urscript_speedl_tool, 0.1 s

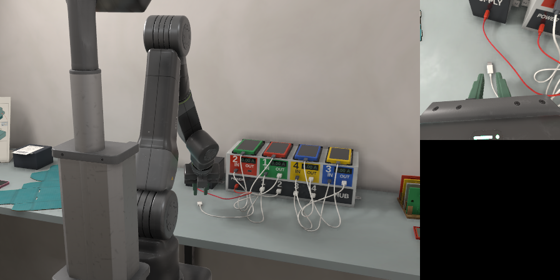R -26 575 1429, -4 84 54, 100 -1 9, 23. Base. Camera 641, 0 27 96, 100 -1 0

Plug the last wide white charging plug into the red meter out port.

speedl(in_tool([-0.003, -0.005, 0.014, 0.01, 0.06, -0.02]), a=5)
rq_move(201)
set_base([0.000, 0.000, 0.00])
